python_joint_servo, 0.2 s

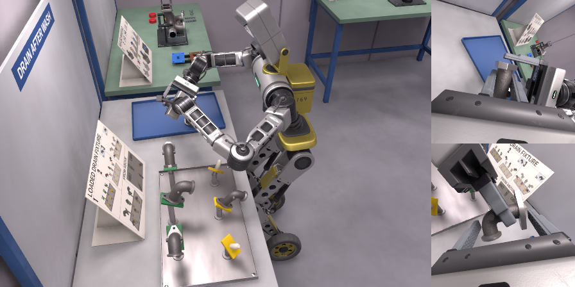R joints 75 28 -62 116 -128 66 7, 481 45 245, 58 62 -53, 81 -39 43, 102. L joints 79 48 -64 105 -75 51 23, 493 51 255, 28 -82 -50, -58 -56 59, 29. Torso joints 349. Base. Camera 435 1419 1176, -7 -76 -64, -99 12 -3
right.servo_j([1.301, 0.483, -1.085, 2.026, -2.233, 1.156, 0.116])
right.gripper.move(0.102)
left.servo_j([1.376, 0.843, -1.125, 1.833, -1.306, 0.890, 0.406])
left.gripper.move(0.029)
torso.move(0.349)
base.move(0.000, 0.000, 0.000)

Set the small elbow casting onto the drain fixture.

right.servo_j([1.304, 0.505, -1.073, 2.057, -2.218, 1.169, 0.124])
left.servo_j([1.378, 0.844, -1.123, 1.835, -1.304, 0.889, 0.408])
left.gripper.move(0.019)
